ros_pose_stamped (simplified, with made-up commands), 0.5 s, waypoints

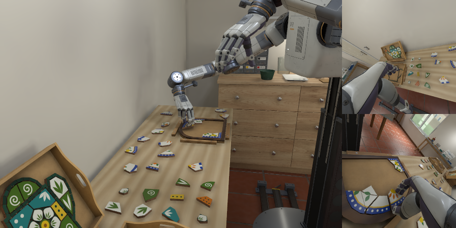R 551 -177 837, 0 -1 -100, -34 94 -1, 35, tips 15 22 124, 23 71 125, 6 73 125, -10 43 56, -22 42 51. L 459 337 1203, 0 0 -100, -92 -39 0, 96, tips 15 12 123, 21 -106 124, 4 -106 125, -13 -107 122, -28 -104 102. Base. Camera 668 1122 1338, -3 -94 -33, -100 4 -3
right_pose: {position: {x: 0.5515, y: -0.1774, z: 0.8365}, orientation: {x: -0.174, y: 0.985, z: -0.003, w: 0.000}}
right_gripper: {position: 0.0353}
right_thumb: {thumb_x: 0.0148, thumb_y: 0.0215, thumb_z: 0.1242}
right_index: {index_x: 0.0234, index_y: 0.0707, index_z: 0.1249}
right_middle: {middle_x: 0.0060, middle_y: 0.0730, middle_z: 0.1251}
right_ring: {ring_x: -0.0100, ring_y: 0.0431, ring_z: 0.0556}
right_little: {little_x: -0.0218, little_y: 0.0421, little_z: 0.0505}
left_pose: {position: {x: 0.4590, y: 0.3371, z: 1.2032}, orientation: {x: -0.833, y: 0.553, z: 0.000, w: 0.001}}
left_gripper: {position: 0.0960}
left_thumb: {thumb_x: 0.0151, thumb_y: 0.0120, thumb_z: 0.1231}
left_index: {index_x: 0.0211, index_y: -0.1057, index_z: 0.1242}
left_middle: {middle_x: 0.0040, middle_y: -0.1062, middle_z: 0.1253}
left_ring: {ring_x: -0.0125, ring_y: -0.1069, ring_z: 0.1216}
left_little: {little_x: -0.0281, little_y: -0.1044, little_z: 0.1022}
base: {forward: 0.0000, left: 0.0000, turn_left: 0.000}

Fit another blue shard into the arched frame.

right_pose: {position: {x: 0.5533, y: -0.1788, z: 0.8325}, orientation: {x: -0.185, y: 0.983, z: -0.003, w: 0.000}}
right_gripper: {position: 0.0199}
right_thumb: {thumb_x: 0.0166, thumb_y: 0.0380, thumb_z: 0.1203}
right_index: {index_x: 0.0232, index_y: 0.0658, index_z: 0.1239}
right_middle: {middle_x: 0.0056, middle_y: 0.0651, middle_z: 0.1228}
right_ring: {ring_x: -0.0102, ring_y: 0.0434, ring_z: 0.0554}
right_little: {little_x: -0.0214, little_y: 0.0421, little_z: 0.0504}
left_pose: {position: {x: 0.4594, y: 0.3373, z: 1.2031}, orientation: {x: -0.833, y: 0.553, z: 0.000, w: 0.001}}
